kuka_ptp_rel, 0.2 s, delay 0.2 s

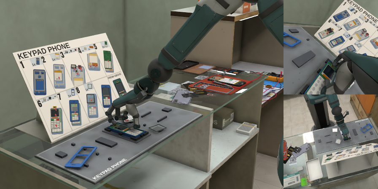R joints -3 32 110 0 10, 639 53 19, 2 11 -99, 100 -8 1, 31, tips 16 15 107, 16 78 108, 6 43 67. Torso joints 675. Camera 74 1033 534, 43 -84 -33, -89 -45 -1

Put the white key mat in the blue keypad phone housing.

PTP_REL {A1 0.64, A2 -1.23, A3 -0.32, A4 2.24, A5 1.36}
GRIP(29.7)
SET_middle({middle_x 0.0, middle_y 0.0, middle_z 2.0})
